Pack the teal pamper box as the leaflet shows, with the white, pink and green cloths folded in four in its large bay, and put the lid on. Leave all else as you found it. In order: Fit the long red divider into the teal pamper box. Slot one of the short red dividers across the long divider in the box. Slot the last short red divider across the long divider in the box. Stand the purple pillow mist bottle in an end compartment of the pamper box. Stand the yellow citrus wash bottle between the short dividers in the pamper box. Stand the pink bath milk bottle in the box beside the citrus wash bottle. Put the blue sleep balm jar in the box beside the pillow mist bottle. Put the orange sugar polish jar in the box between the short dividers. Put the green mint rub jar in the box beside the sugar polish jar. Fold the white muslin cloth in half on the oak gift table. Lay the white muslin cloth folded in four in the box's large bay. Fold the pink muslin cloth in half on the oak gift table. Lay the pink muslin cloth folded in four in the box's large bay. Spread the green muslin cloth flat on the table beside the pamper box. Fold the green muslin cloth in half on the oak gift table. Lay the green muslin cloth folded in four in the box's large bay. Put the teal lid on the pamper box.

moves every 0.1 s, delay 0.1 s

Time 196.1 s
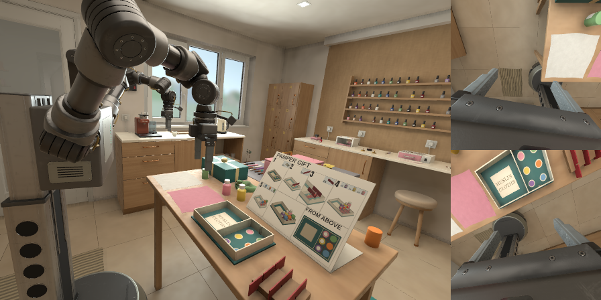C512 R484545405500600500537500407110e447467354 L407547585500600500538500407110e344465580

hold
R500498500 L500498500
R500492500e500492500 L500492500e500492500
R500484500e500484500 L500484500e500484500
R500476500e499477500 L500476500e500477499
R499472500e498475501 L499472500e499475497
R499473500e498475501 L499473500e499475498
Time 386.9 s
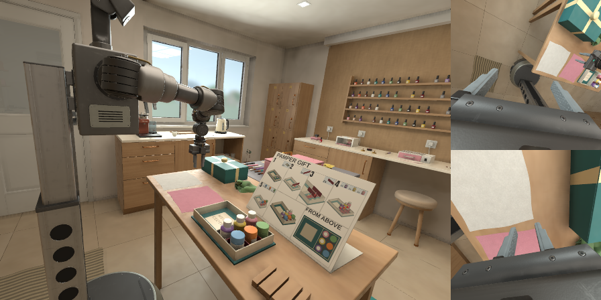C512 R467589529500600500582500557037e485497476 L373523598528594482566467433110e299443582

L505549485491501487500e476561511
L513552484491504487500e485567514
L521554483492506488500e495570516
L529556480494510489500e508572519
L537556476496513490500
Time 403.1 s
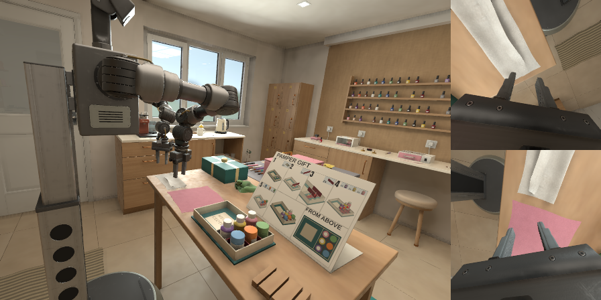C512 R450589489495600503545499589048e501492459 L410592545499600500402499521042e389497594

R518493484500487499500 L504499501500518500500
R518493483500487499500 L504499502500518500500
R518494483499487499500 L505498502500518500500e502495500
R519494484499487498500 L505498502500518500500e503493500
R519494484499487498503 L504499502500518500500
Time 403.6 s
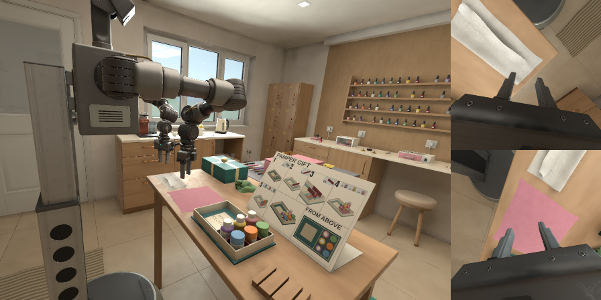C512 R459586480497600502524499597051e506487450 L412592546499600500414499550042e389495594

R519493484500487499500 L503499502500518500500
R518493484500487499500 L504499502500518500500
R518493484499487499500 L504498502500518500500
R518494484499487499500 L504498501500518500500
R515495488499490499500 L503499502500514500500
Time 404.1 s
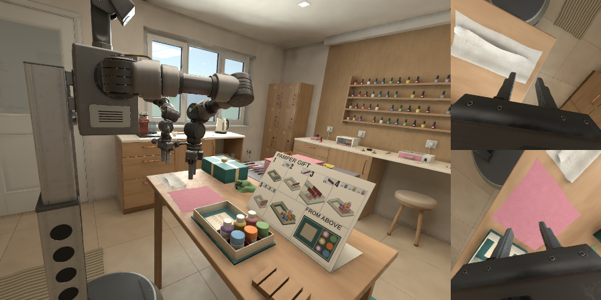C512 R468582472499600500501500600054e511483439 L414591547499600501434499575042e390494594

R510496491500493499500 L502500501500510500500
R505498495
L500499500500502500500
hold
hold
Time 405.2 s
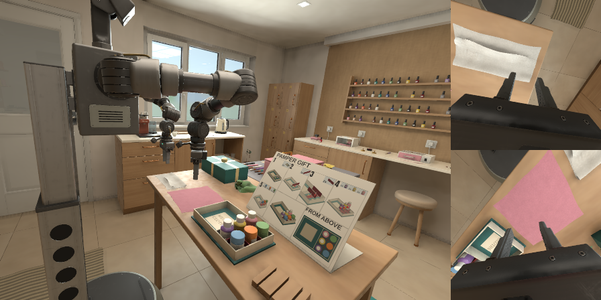C512 R471582470500600500495500600054e512483438 L415591547499600501440499580042e390494594

R490506509500508500500 L499503499500489500500
R488507511500509500500e492504519 L498504499500486500500
R487507513500510500500 L498504499500484500500
R486508515500512500500 L498505499499483500500
R484509515500513500500 L498505499499482500503
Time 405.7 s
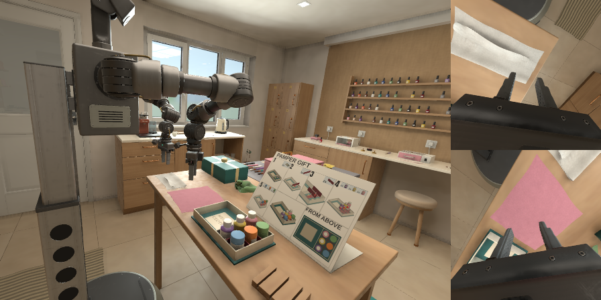C512 R465585476500600500510500599054e508485447 L414593547500600500424499564042e389497594

R484510515500513500500 L498505499500481500500
R484509515500513500500 L498504500500481500500
R484509515500513500500 L499505499500482500500e500502500
R484509515500513500500 L498505499500481500500
R484509516500513500500 L498505499500481500500
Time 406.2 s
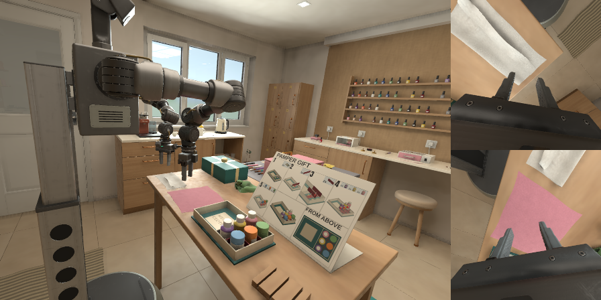C512 R457590483500600500533500595054e502491457 L413595546500600500407500537045e388499594

R484509515500513500497 L497505499500481500500
R484509515500512500500 L498504499500482500500
R484509515500512500497 L498504499500482500503
R484509515501513500500 L498505499500482500500
R484509515501513499500 L498505500500482500500
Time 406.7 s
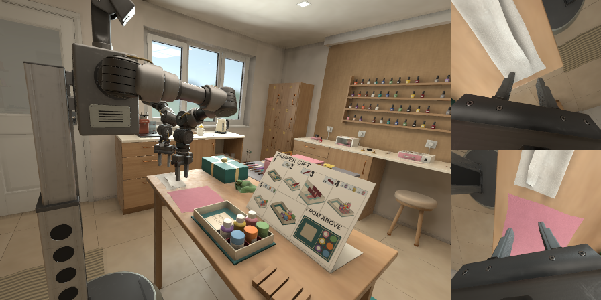C512 R450594491500600499552501585051e495497465 L412598546500600500400500505045e387502594

R484509515500513499500 L498505500500482500500
R484509516500513500500 L498504499500481500500
R484509516500513500500 L498505499500481500500
R485509515500512500500e484508514 L498505499500481500500e500502499
R484509515500512500500 L499505499500482500500e500502500
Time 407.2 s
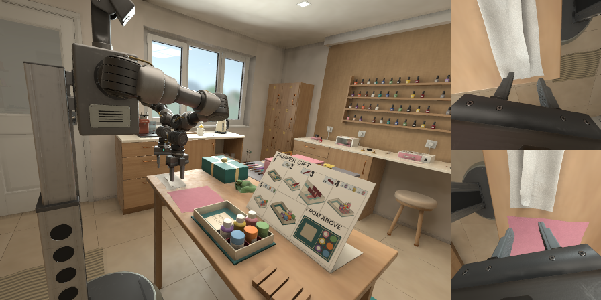C512 R442599499500600500570500571051e487503472 L411600546500600500404500473048e386504594

R484510515501512500500 L499504499500482500503
R486512514501511500500 L498505499500482500500
R488514513500508500500 L498507499500483500500
R491517510500505500500 L499513499500488500500
R494519507 L500517499500494500500
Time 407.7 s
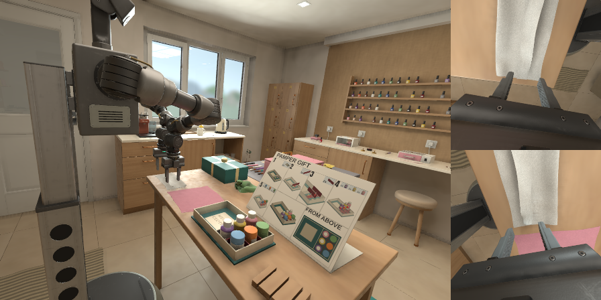C512 R435605506500600500582500558051e479509477 L410603545500600500416500446051e385507594

R498518503 L500520500
R500514501 L499519500
R500510500 L500515500
R499507500 L500510500500500499500
hold
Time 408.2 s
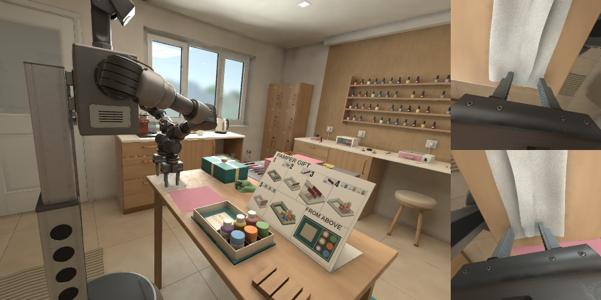C512 R434612507500600500582500557051e477514477 L411612545500600500418500443051e384514592

hold
L500500499500500500497
L500500499500500500496
L500500499500500500509
hold
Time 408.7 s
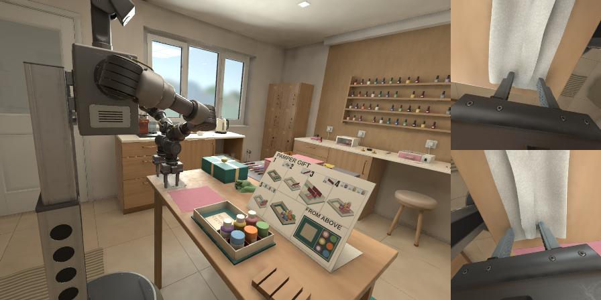C512 R434613507500600500582500557051e477514477 L410613545501600500418500443047e384514592

hold
R499500499 L499500499
R498500498 L498500498
R497500497 L497500498
R497500497 L497500498
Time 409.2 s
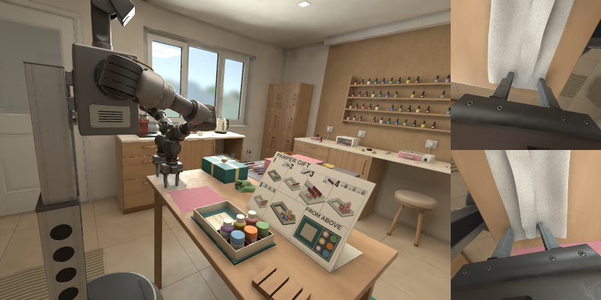C512 R433613507500600500582500557051e477514477 L410613545501600499418500443050e384514592

R497499498 L497499498
R497498498 L497498498
R497497498 L498497499
R498496498 L498496499
R498496498 L497495498
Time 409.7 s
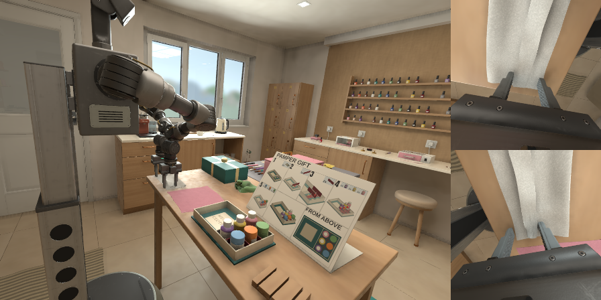C512 R432612506500600500582500557051e477514477 L409612544501600500418500443050e383514593

R497495498 L497495497
R496495497 L496495497
R496495497 L496495497
R497497498 L497497498
hold
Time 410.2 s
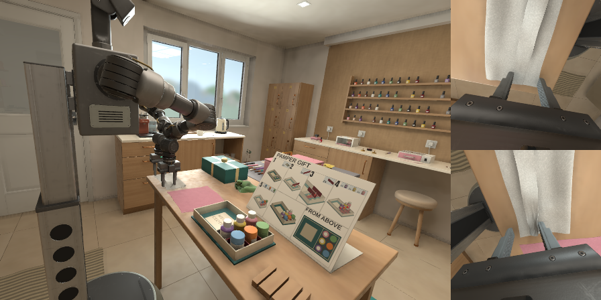C512 R431610505500600500582500557051e477513477 L407610543501600500418500443050e383513593

hold
hold
R498501498 L501498500
R497501497 L502496500
R495501497 L503492501
R494500497 L503491502
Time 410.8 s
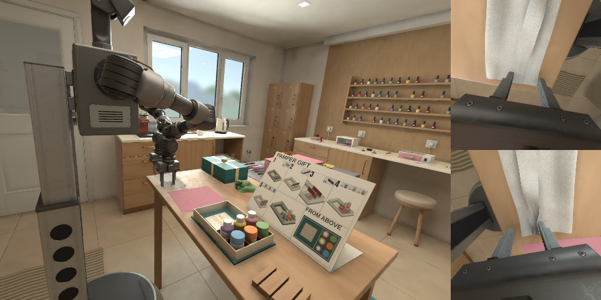C512 R430610504500600500582500557051e476514478 L407609543501600499418500443050e384512593

R493500497 L504490504
R493500496e496499503 L504490504
R492501496 L503491502
R492501496 L503494501
R492502496 L502497501
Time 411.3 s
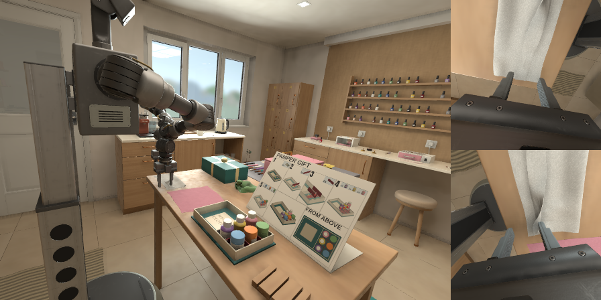C512 R426610503500600500582500557051e474514479 L409604544501600499418500443050e384508594

R493502497
R493503497
R494504497
R495504498
R496503499
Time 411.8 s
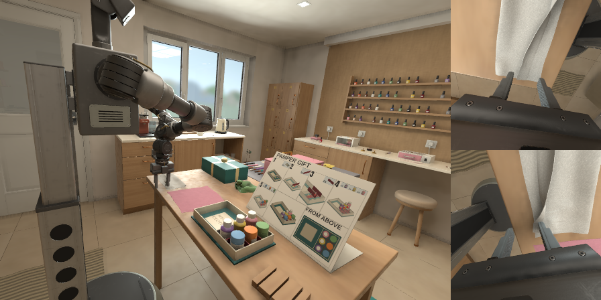C512 R423612501500600500582500557051e472516479 L409604545501600499418500443050e384508594

hold
R499501499
hold
hold
hold
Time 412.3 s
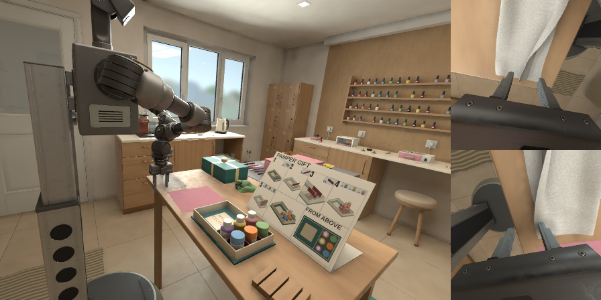C512 R422612501500600500582500557051e472517480 L409604545501600499418500443050e384508594

hold
hold
hold
hold
hold
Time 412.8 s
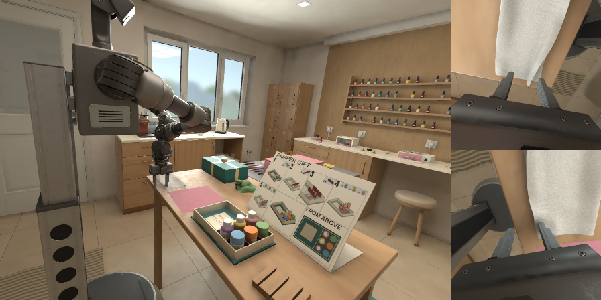C512 R422612501500600500582500557051e472517480 L409604545501600499418500443050e384508594

hold
L500503500
L500508500e502503498
L499512499
L499512499
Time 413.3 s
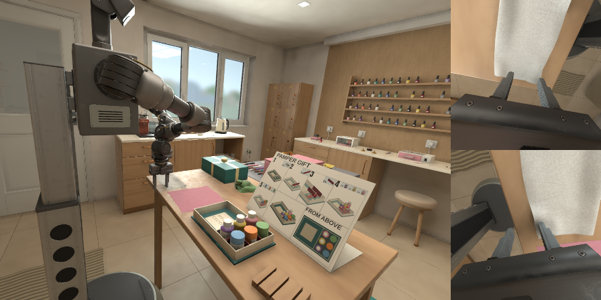C512 R422612501500600500582500557051e472517480 L409606544500600500418500443050e385509594

R500499500 L498510498
L496508497
L493505495
L491503494
L490501493
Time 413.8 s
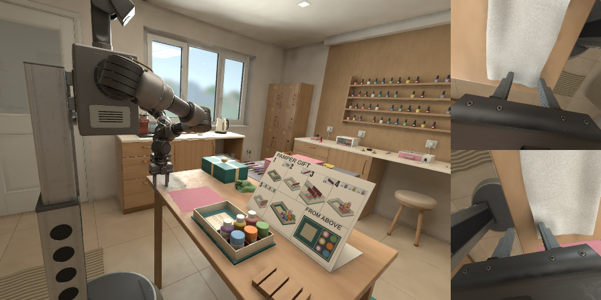C512 R422612501500600500582500557051e472517480 L407610543501600499418500443050e384513593

L490500492
L490499492
L490500493
L491501493
L492502494
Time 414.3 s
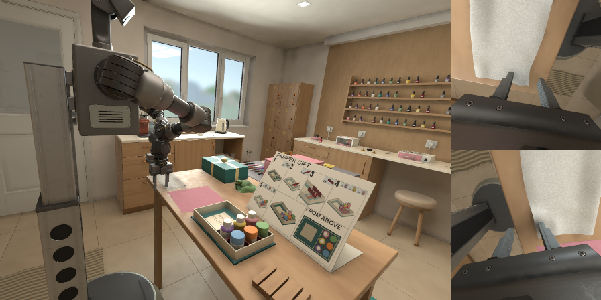C512 R422612501500600500582500557051e472517480 L402610539501600500418500443050e383515592

L492503494
L492504494
L493504495
L495504496
hold
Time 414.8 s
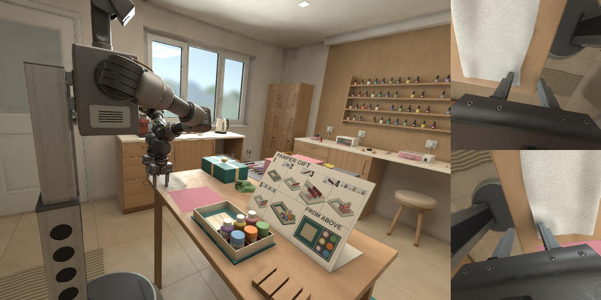C512 R422612501500600500582500557051e472517480 L398612537501600499418500443050e383518592

L499501499
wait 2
R500496500 L500495500
R500490500 L500490500
R500481500 L500481501
R501475501500499500500 L500475503
